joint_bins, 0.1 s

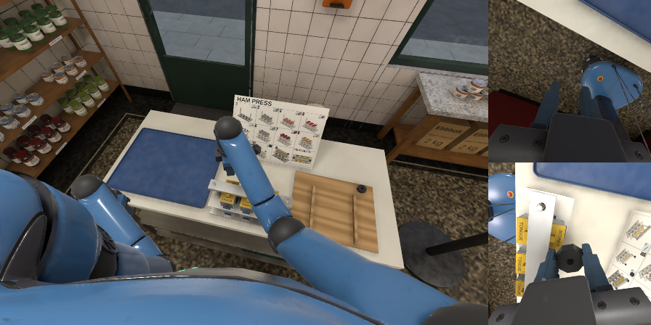R joints -42 32 85 0 -112 -68, 484 141 1092, 6 5 -100, 94 33 7, 36. L joints 56 0 110 0 -110 -43, 274 504 983, 0 0 -100, 23 -97 0, 30. Torso joints 831. Base. Camera 99 14 1744, 54 10 -84, 19 -98 0

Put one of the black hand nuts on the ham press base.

124 129 125 128 128 118 70 128 128 128 128 128 128 81 128 128 128 128
